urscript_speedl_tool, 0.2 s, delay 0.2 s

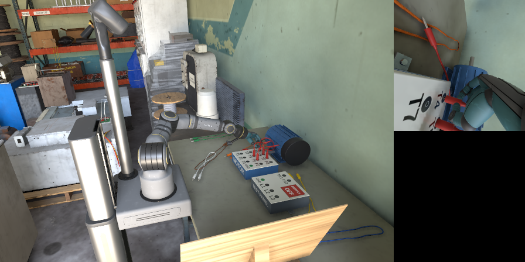R 300 684 1284, 63 66 -41, 59 -6 81, 1, tips 15 29 90, 15 47 92, 5 38 53. Base. Camera 764, -2 41 91, 100 6 0

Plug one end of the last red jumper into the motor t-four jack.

speedl(in_tool([0.009, -0.006, 0.010, 0.00, 0.00, 0.00]), a=5)
rq_move(255)
set_thumb([0.000, 0.000, 0.000])
set_index([0.000, 0.000, 0.000])
set_middle([0.000, 0.000, 0.000])
set_base([0.000, 0.000, 0.00])
